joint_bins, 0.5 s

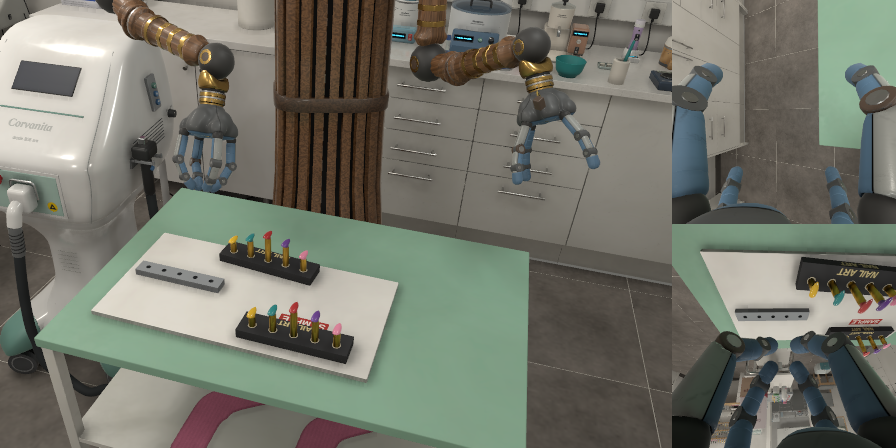R joints 94 55 -129 124 11 -69 28, 538 -360 1001, 51 -13 -85, 80 45 41, 31, tips 0 -25 179, 25 0 179, 0 25 179, -25 0 178. L joints 18 -1 2 120 0 -84 88, 625 439 1079, 54 19 -82, 31 -95 -2, 195, tips 0 110 179, 110 0 179, 0 -110 179, -110 0 179. Torso joints 619. Base. Camera 1797 -212 1721, -83 11 -55, 10 99 4

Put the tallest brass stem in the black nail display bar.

done
